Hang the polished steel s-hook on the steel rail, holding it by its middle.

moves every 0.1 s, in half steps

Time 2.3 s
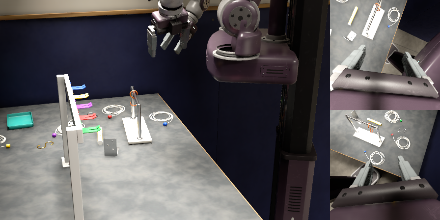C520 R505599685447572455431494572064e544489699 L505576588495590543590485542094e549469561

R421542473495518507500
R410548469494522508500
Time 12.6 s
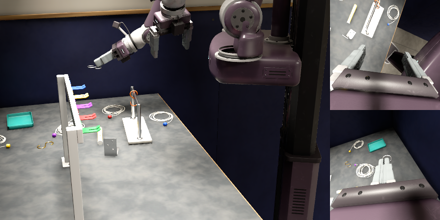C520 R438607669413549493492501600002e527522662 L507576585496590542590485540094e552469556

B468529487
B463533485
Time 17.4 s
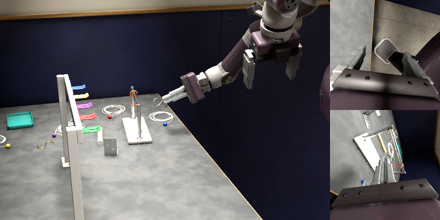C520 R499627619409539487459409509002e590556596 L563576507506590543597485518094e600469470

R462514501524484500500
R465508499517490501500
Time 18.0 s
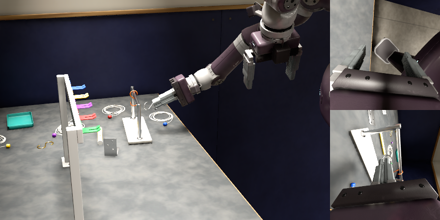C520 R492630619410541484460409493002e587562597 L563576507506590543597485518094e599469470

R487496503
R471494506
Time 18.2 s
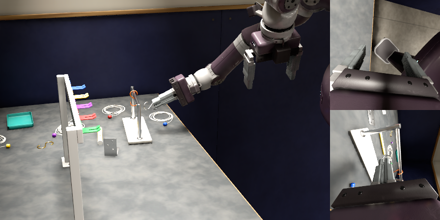C520 R491629620410541484460409493002e586563597 L563576507506590543597485518094e599469471

R469498503e480512504
R473500497501500502500e480510501 Le504502499
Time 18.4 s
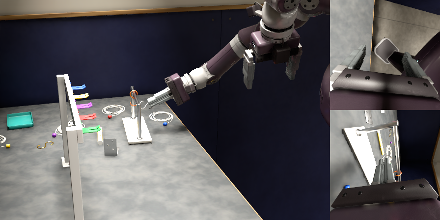C520 R488629620410541483460409493002e584564598 L563576507506590543597485519094e600469470

R475500493
R475496493
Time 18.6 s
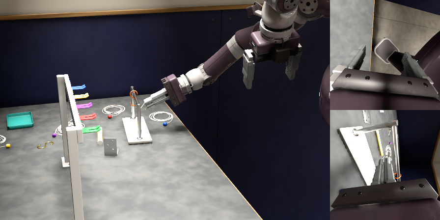C520 R484630620410541483460409492002e582566597 L563576507506590543597485519094e600469470

R479490494
R483484496
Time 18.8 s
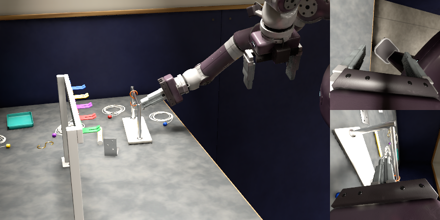C520 R481629619410540484460409493002e581567597 L563576507506590543597485518094e600469470

R492484497
R497484497
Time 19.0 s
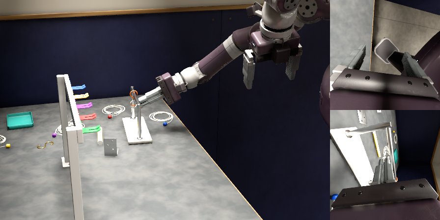C520 R480628619410541484460409492002e580566597 L563576507506590543597485518094e600469470

R500484497
R502486499
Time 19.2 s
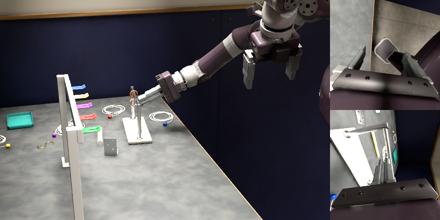C520 R480626619410540484460409493002e580564597 L563576507506590543597485518094e600469470

R504486499
R508488501
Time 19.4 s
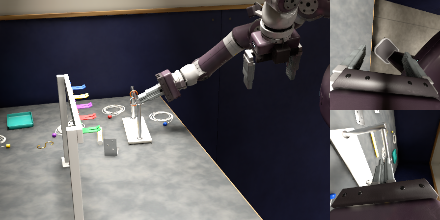C520 R480625619410540484460409493002e580563597 L563576507506590543597485518094e600469470

R513488502
R516490500
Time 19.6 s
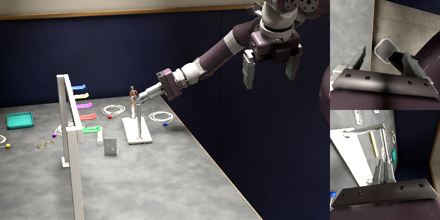C520 R481624619410540484460409493002e580562597 L563576507506590543597485518094e600469470

R511492498504510505500
R505496496507522508500
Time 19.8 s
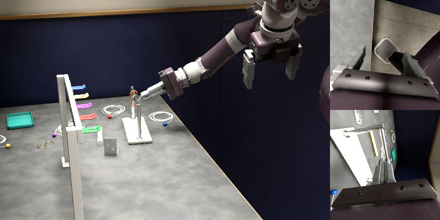C520 R482623620409539487461408493002e582560596 L563576507506590543597485518094e600469470

R502500493508526509500e510500465
R502502493509526511500e507502465
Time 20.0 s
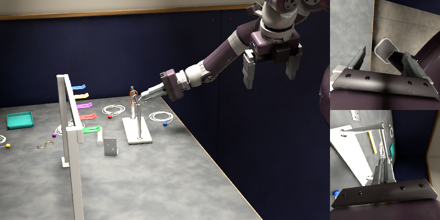C520 R482623619407537497463407494002e583560592 L563576507506590543597485518094e600469470

R503502495509526511500e504508465
R505502496508526509500e504510468
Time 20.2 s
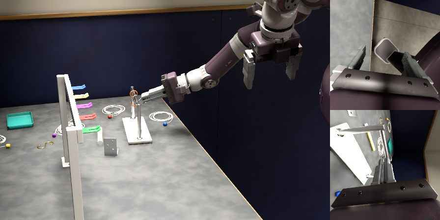C520 R482624618406534504466406494002e583560588 L563576507506590543597485519094e599468471

R503502497505516506500 Le503502500
R504504499503506503500e495504494
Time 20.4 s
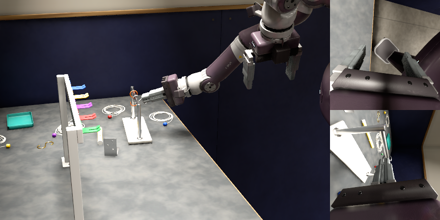C520 R483624618406531514468405494002e584561586 L563576507506590543597485518094e599468471

R503502500
hold
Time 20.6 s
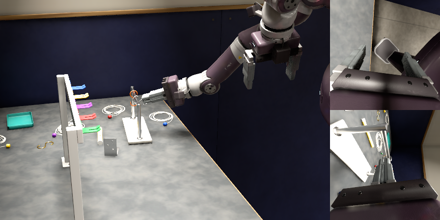C520 R483625618406530514469405494002e583561586 L563576507506590543597485519094e599468471

hold
hold
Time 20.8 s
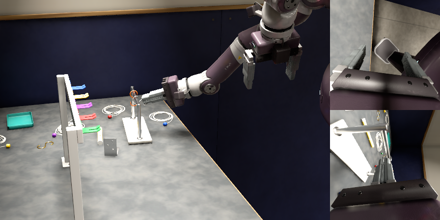C520 R483625618406531514468405494002e583561586 L563576507506590543597485519094e599468471

R503498497500500500512
hold
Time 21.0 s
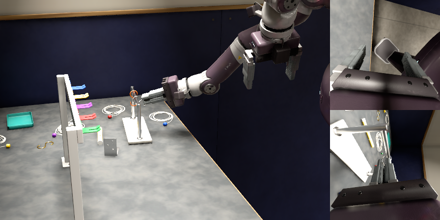C520 R483625618406531514468405494008e583561586 L563576507506590543597485519094e599468471

R503498497500500500516
R507498499
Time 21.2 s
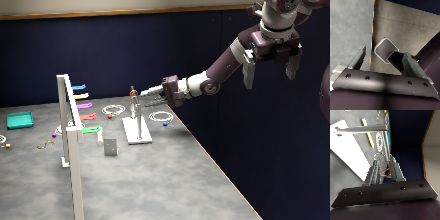C520 R483625618406531514468405494030e583561586 L563576507506590543597485518094e599468471

R514498498
R529496496
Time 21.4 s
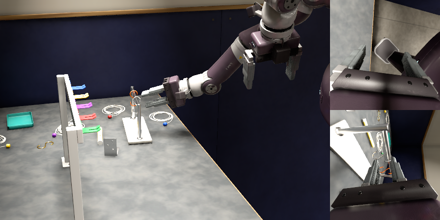C520 R484625618406531514468405494030e584560586 L563576507506590543597485518094e599468471

R544496493
R560496490
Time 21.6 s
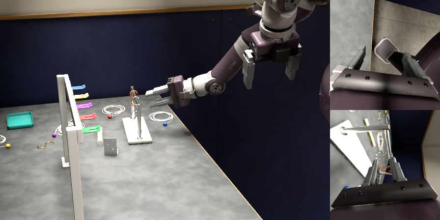C520 R489625617406531514468405494030e586558586 L563576507506590543597485518094e599468471

R569498488
R562498489
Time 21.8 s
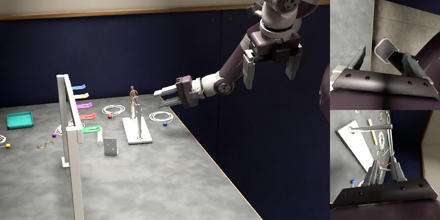C520 R496625616406531514468405494030e590555585 L563576507506590543597485518094e599468471

R549498492
R527498495
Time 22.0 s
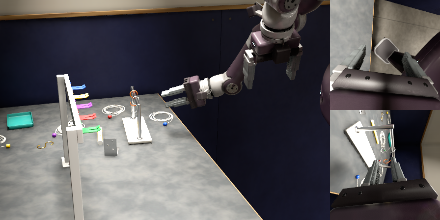C520 R502625615406531514468405494030e592552585 L563576507506590543597485518094e599468471

hold
hold
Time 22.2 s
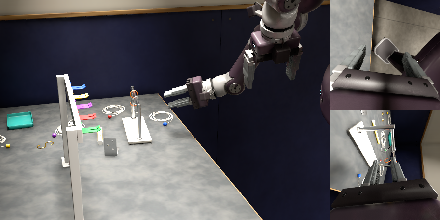C520 R503625615406531514468405494030e593552585 L563576507506590543597485518094e599468471

hold
hold
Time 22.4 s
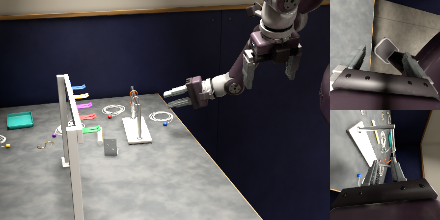C520 R503625615406531514468405494030e593552585 L563576507506590543597485518094e599468471

hold
hold
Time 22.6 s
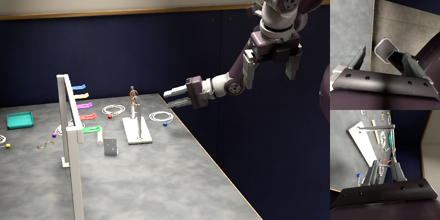C520 R503625615406531514468405494030e593552585 L563576507506590543597485518094e599468471

hold
hold
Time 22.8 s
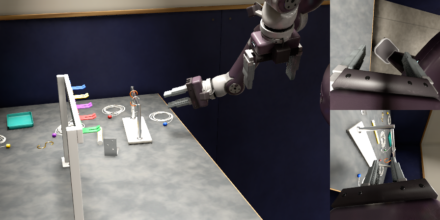C520 R503625615406531514468405494030e593552585 L563576507506590543597485518094e599468471

hold
hold
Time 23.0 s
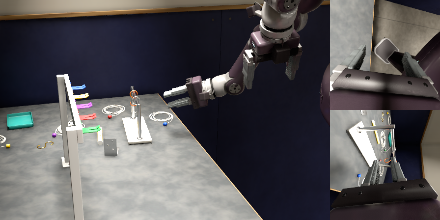C520 R503625615406531514468405494030e593552585 L563576507506590543597485518094e599468471

hold
hold
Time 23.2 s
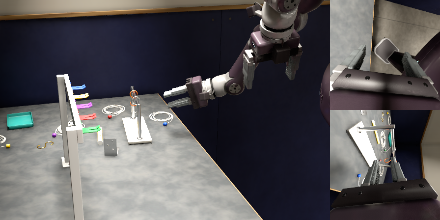C520 R503625615406531514468405494030e593552585 L563576507506590543597485518094e599468471

hold
hold
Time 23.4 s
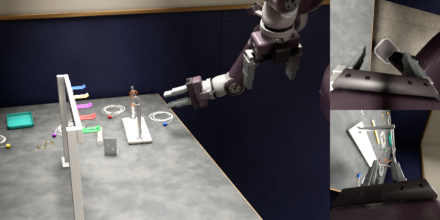C520 R503625615406531514468405494030e593552585 L563576507506590543597485518094e599468471

hold
hold
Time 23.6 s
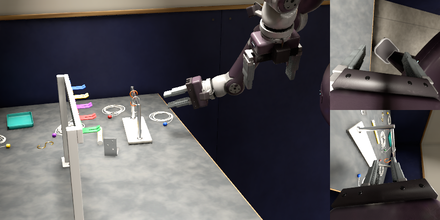C520 R503625615406531514468405494030e593552585 L563576507506590543597485518094e599468471

done
